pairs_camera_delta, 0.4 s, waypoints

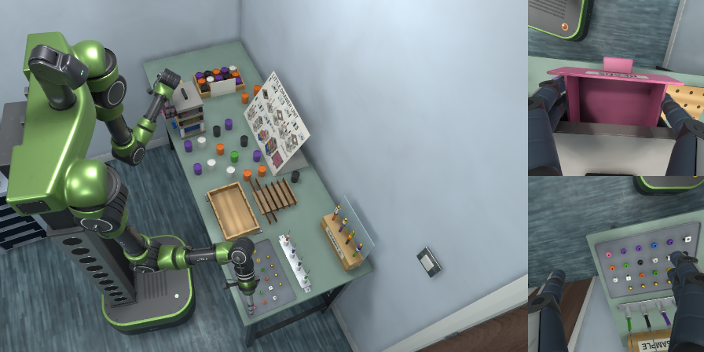R -67 424 1492, -7 53 85, -29 -82 49, 126, tips 0 -75 146, 12 74 147, -12 74 147. L -463 -335 1920, -17 56 81, -42 -78 46, 106, tips 0 61 146, 12 -62 147, -12 -62 147. Base. Camera 1669, 7 -53 -84

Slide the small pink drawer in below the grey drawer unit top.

R: position x=+0 y=+0 z=+0 rotation rx=+0.1 ry=+0.0 rz=+0.0 index index_x=+0 index_y=+0 index_z=+0 middle middle_x=+0 middle_y=+0 middle_z=+0 | L: position x=+0 y=-1 z=+0 grip=+2 thumb thumb_x=+0 thumb_y=+2 thumb_z=+0 index index_x=+0 index_y=-2 index_z=+0 middle middle_x=+0 middle_y=-2 middle_z=+0 | base forward=+0 left=+0 turn_left=+0.0
